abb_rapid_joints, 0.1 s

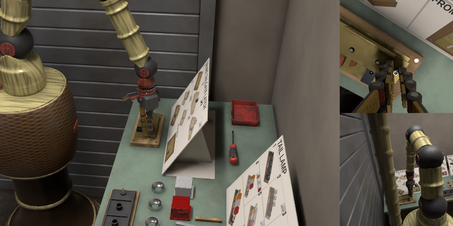R joints 5 15 44 99 -1 22 -35, 503 -39 63, 0 0 -100, 51 -86 1, 8. Torso joints 260. Base. Camera 646 -1299 1078, -4 80 -59, 100 5 0
MoveAbsJ [4.8,15.0,43.6,98.6,-0.5,22.3,-35.3], vmax, fine, tool0;
g_MoveTo 8.3;
Set_torso [259.9];
Set_base [0.0,0.0,0.0];

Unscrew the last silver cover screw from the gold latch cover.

MoveAbsJ [4.7,14.9,43.5,98.8,-0.4,22.2,-63.9], vmax, fine, tool0;
g_MoveTo 7.5;
